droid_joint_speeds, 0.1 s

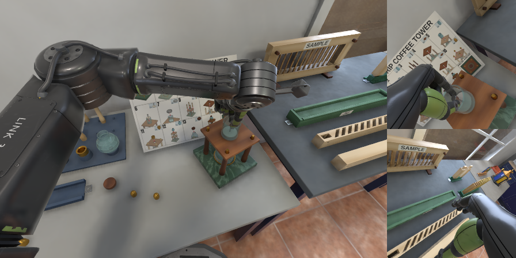R joints 93 63 -54 78 -128 102 -141, 521 -523 1091, -1 0 -100, 76 -64 0, 96, tips 15 -12 123, 21 106 124, 4 106 125, -13 107 122, -28 104 102. L joints 98 0 -92 94 62 -93 100, 457 -104 926, -2 -1 -100, -99 -10 2, 1, tips 15 -36 124, 16 -58 126, 6 -45 64, -10 -42 58, -22 -41 52. Torso joints 334. Base. Camera 100 -1 1300, 66 2 -75, 2 -100 0

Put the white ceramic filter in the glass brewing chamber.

[0.00, 0.00, 0.00, 0.01, 0.00, 0.00, 0.00, 0.00, 0.000, 0.000, 0.000, 0.000, 0.000, 0.000, 0.000, 0.000, 0.000, 0.000, 0.000, 0.000, 0.000, 0.000, 0.000, 0.01, 0.00, 0.02, 0.00, 0.01, -0.01, -0.01, 1.00, 0.000, 0.020, 0.010, -0.010, -0.050, 0.010, 0.000, 0.000, 0.000, 0.000, 0.000, 0.000, 0.000, 0.000, 0.000, 0.000, 0.000, 0.000, 0.00]
